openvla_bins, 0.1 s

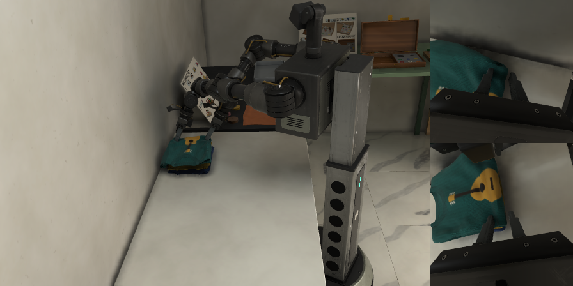R -34 -33 2145, -47 82 32, 9 -31 95, 32. L -187 -28 2161, -34 88 32, 10 -31 95, 35. Base. Camera 1112, -8 -86 -50

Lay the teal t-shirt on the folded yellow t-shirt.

128 125 129 130 128 127 94 128 125 129 131 128 128 94 128 128 128
